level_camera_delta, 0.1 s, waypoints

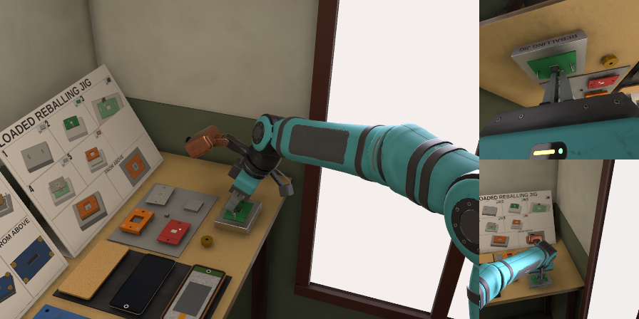R -13 758 1007, -41 90 14, -33 0 -94, 5. Camera 800, 0 53 85, 100 -1 0

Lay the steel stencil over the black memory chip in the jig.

R506501501500500499502
